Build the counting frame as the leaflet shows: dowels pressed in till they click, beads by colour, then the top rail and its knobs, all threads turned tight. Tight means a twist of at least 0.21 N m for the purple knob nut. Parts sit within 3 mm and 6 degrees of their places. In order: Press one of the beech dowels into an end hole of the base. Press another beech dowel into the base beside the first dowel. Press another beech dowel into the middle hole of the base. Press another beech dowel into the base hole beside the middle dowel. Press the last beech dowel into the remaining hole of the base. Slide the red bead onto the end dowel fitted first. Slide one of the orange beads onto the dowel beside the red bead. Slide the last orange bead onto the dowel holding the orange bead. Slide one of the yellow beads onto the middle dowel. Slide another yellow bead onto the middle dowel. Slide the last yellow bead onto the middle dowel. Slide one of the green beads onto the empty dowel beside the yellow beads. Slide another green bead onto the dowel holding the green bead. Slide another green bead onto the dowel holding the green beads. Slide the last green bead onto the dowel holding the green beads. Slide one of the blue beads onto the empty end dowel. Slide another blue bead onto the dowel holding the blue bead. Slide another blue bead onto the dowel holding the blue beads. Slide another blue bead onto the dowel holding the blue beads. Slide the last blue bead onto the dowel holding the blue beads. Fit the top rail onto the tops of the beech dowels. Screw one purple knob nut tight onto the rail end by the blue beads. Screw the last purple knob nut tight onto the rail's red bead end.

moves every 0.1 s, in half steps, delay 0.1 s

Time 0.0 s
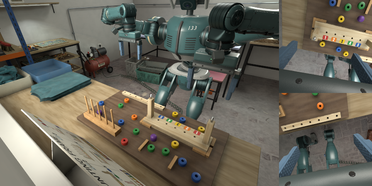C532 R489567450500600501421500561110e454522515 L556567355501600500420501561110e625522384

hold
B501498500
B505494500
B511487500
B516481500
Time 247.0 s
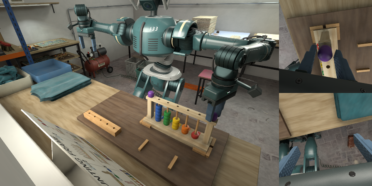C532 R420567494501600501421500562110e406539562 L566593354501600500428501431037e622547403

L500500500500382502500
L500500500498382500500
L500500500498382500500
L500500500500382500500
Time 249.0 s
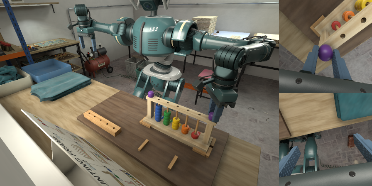C532 R420567494501600501421500562110e406539562 L566593354502600500500500600027e622547403

hold
L500500500500500500497
L500500500500500500497
L500500500500500500497
hold
L500500500500506500500
L498500499500532500500
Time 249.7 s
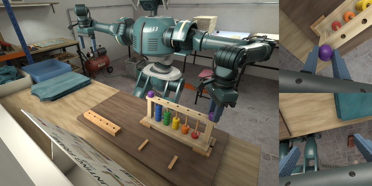C532 R420567494501600501421500562110e406539562 L566593354501600500501500600027e622547403

L498500499500562500500
L500500500500590500500
L500500500500608500500
L500500500502616500500
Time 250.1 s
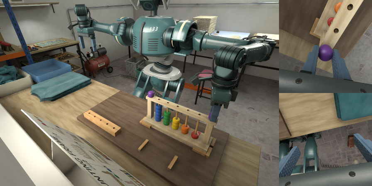C532 R420567494501600501421500562110e406539562 L566593354501600500557500582027e622547403

L500500500502618500500
L500500500500620500500
L500500500500620500500
L500500500501618498500
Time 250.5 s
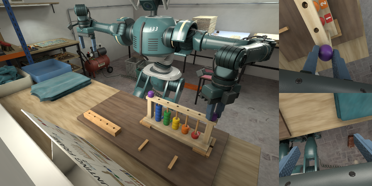C532 R420567494501600501421500562110e406539562 L566593354501600500600499509027e622547403

L500500500501618498500
L500500500500618500500
L500500500500618500500
L500500500500618498500
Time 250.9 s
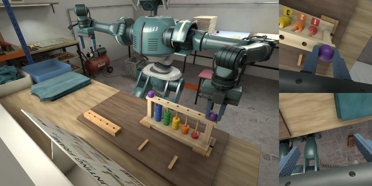C532 R420567494501600501421500562110e406539562 L566593354501600500572499430027e622547403

L500498500501618498500
L500498500502618500500
L500498500500618500500
L500498500500618500500
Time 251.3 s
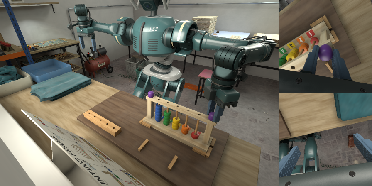C532 R420567494501600501421500562110e406539562 L566593354501600500505500400027e622547403

L500498500502618500500
L500498498502618500500
L500498500500618500500
L500498500500618500500
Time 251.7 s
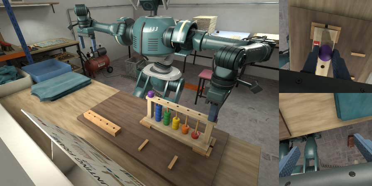C532 R420567494501600501421500562110e406539562 L566593354501600500420501440027e622547403

L500498500500620500500
L500498500502620500500
L500498500500616500500
L500498500500600498500
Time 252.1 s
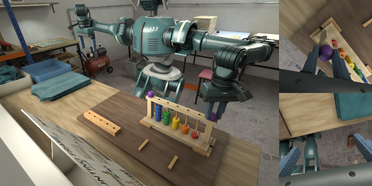C532 R420567494501600501421500562110e406539562 L566593354501600500402501522027e622547403

L500498500500580498510
L500498500500548500500
L500500500500518500500
hold
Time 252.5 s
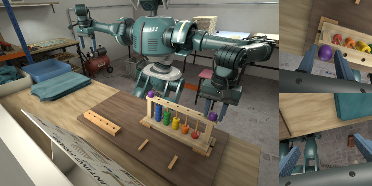C532 R420567494501600501421500562110e406539562 L566593354501600500418501557037e622547403

L500502500500494500500
L500500500500468500500
L500500500500438500500
L500500500500410500500
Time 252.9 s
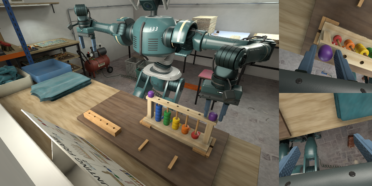C532 R420567494501600501421500562110e406539562 L566593354501600500407501537037e622547403

L500500500500392500500
L500500500500384500500
L500500500500382500500
L500500500498382500500
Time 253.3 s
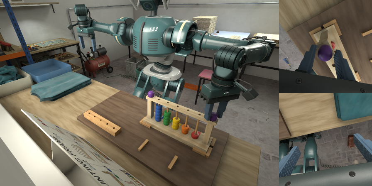C532 R420567494501600501421500562110e406539562 L566593354501600500410501457037e621548402

L500500500498382500500
L500500500498382500500
L500500500500382500500
L500500500500382500500
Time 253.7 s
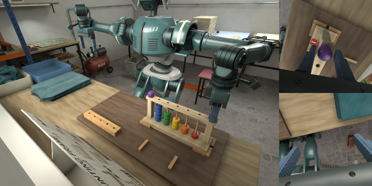C532 R420567494501600501421500562110e406539562 L566593354502600500474500403037e621548402

L500500500498382500500
L500500500498382500500
L500500500499382502500
L500500500500382502500
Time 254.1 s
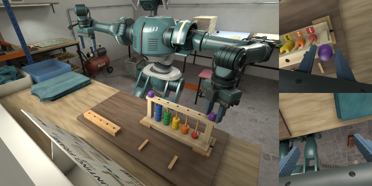C532 R420567494501600501421500562110e406539562 L566593354501600500547499412037e621548402

L500500500500382500500
L500500500500382500500
L500500500498382500500
L500500500498382500500
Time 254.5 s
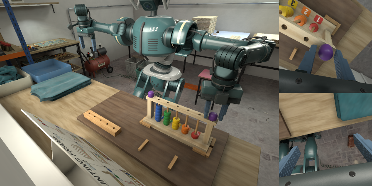C532 R420567494501600501421500562110e406539562 L566593354501600500598499479037e622548403

L500500500500382500500
L500500500500382500500
L500500500500382500500
L500500500500382500500
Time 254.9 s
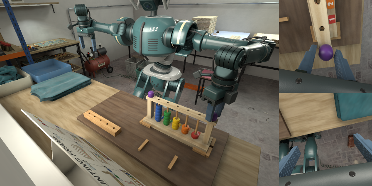C532 R420567494501600501421500562110e406539562 L566593354501600500573499569037e622548403

L500500500500384500500
L500500500500398500500
L500500500498418500488
L500500500500454500500
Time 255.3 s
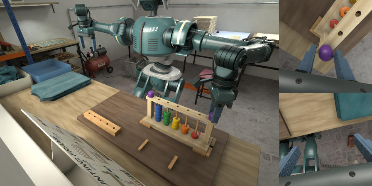C532 R420567494501600501421500562110e406539562 L566593354501600500507500600033e622548403

L500500500500484500500
L500500500500498500496
hold
L500500500500500500500
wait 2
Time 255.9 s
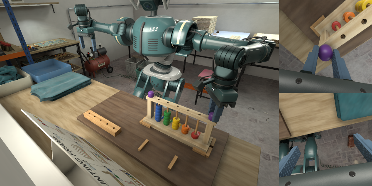C532 R420567494501600501421500562110e406539562 L566593354501600500500500600027e622548403

L500500500500532500500
L500500498500566500500
L500500498500592500500
L500500500502608500500
